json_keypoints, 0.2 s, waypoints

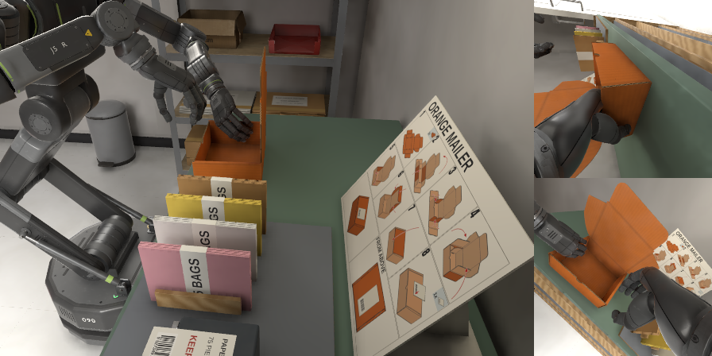R 430 -271 1004, -1 -1 -100, 97 24 -1, 37, tips 15 21 124, 21 73 125, 4 74 125, -12 74 122, -28 76 110. L 532 -56 849, 73 0 -69, 0 100 0, 6, tips 15 -37 124, 21 -58 125, 4 -58 125, -12 -57 122, -28 -56 109. Base. Camera 699 -1024 1370, -8 82 -56, 99 11 1
{"right": {"points": [431.0, -269.9, 1123.7, 402.1, -277.9, 1004.0, 457.7, -264.1, 1003.4], "thumb": [15.2, 21.1, 124.1], "index": [21.0, 72.7, 124.9], "middle": [4.0, 74.2, 125.2], "ring": [-12.2, 74.5, 121.7], "little": [-27.7, 76.2, 109.5]}, "left": {"points": [445.2, -56.0, 931.4, 532.5, -42.5, 849.1, 532.5, -68.5, 849.1], "thumb": [15.0, -37.1, 124.2], "index": [21.2, -58.3, 124.5], "middle": [3.9, -57.9, 124.9], "ring": [-12.2, -57.4, 121.6], "little": [-27.8, -56.4, 109.3]}, "base": [0.0, 0.0, 0.000]}

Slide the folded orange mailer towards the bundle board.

{"right": {"points": [435.0, -290.5, 1130.8, 405.0, -291.3, 1011.1, 462.4, -291.1, 1010.4], "thumb": [15.2, 20.1, 124.0], "index": [21.0, 73.7, 125.5], "middle": [4.0, 73.1, 125.2], "ring": [-12.2, 74.2, 121.7], "little": [-27.6, 76.1, 109.5]}, "left": {"points": [448.0, -54.7, 936.3, 533.7, -40.4, 852.4, 533.8, -68.2, 852.3], "thumb": [15.0, -36.1, 124.2], "index": [21.2, -59.8, 124.6], "middle": [3.9, -59.4, 125.0], "ring": [-12.2, -58.9, 121.7], "little": [-27.8, -57.9, 109.3]}, "base": [0.2, -0.5, 0.000]}
